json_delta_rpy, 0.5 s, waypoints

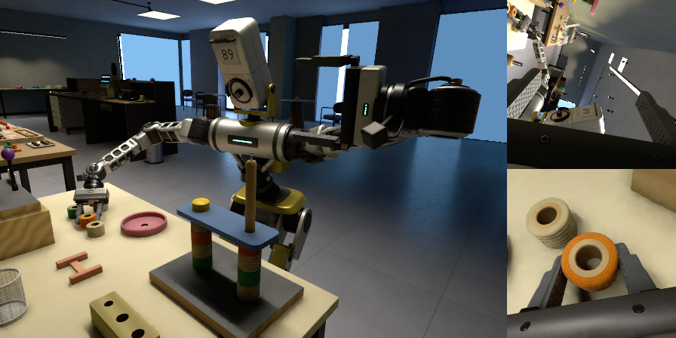R 376 -491 27, 58 50 -64, 66 -75 0, 54. L 480 343 499, -1 -100 2, 14 2 99, 110. Base. Camera 972 534 533, -83 -47 -28, -50 87 2

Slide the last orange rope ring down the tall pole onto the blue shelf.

{"right": {"position": {"x": 1.1, "y": 52.6, "z": 64.2}, "rotation": {"roll": -0.1, "pitch": 0.0, "yaw": 2.2}, "grip": 0.40}, "left": {"position": {"x": -0.2, "y": 0.0, "z": 0.2}}}
